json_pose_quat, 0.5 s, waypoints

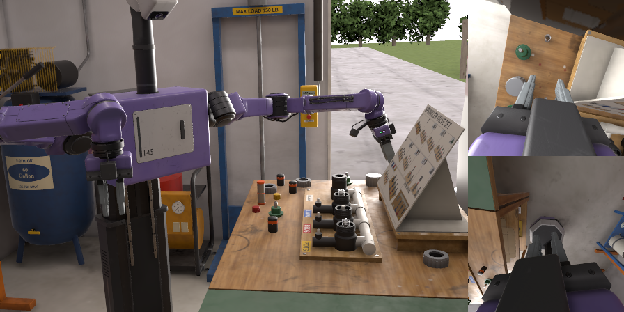R 390 -310 187, 0 0 -100, -50 -86 0, 23. L 419 713 115, 25 25 -94, 71 -71 0, 43. Base. Camera 1395 -799 553, -75 62 -23, 65 76 -4
{"right": {"position": [0.390, -0.310, 0.187], "rotation": [0.000, 0.965, -0.261, 0.001], "gripper": 0.023}, "left": {"position": [0.419, 0.713, 0.115], "rotation": [0.067, -0.909, -0.376, -0.165], "gripper": 0.043}, "base": [0.000, 0.000, 0.000]}

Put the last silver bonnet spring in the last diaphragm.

{"right": {"rotation": [0.001, 0.965, -0.262, 0.001]}, "left": {"position": [0.490, 0.800, 0.048], "rotation": [0.106, -0.877, -0.410, -0.229]}}
